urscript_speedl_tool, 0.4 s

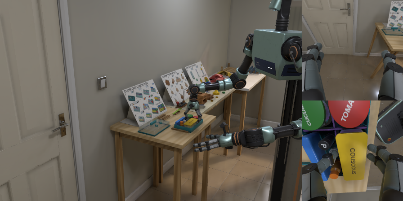R 297 755 1901, -1 100 -7, 85 -3 -53, 65, tips 0 -42 145, 12 40 146, -12 40 146. L 238 579 1183, -81 32 49, 52 4 85, 126, tips 0 75 145, 12 -74 147, -12 -74 147. Base. Camera 1661, 0 30 95, 100 1 0

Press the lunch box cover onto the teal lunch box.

speedl(in_tool([-0.006, 0.001, -0.057, 0.05, -0.02, 0.13]), a=5) # right
rq_move(122) # right
set_thumb([0.000, 0.000, 0.000]) # right
set_index([0.000, 0.000, 0.000]) # right
set_middle([0.000, 0.000, 0.000]) # right
speedl(in_tool([0.000, 0.000, 0.000, 0.00, 0.00, 0.00]), a=5) # left
rq_move(0) # left
set_thumb([0.000, 0.000, 0.000]) # left
set_index([0.000, 0.000, 0.000]) # left
set_middle([0.000, 0.000, 0.000]) # left
set_base([0.000, 0.000, 0.000])
